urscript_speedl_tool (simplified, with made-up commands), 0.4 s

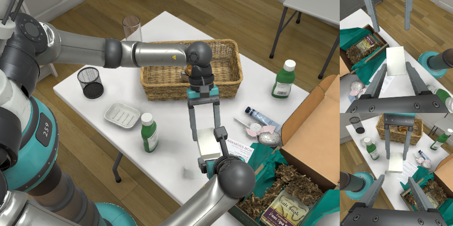R 84 775 419, -7 79 61, 99 0 12, 68. L 67 814 520, 8 83 -54, -99 0 -14, 53. Camera 1029, -4 80 59, 100 4 0

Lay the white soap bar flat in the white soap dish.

right: speedl(in_tool([-0.106, -0.001, -0.134, -0.01, 0.00, 0.00]), a=5)
right: rq_move(0)
left: speedl(in_tool([-0.151, 0.065, -0.118, 0.24, 0.01, -0.37]), a=5)
left: rq_move(117)
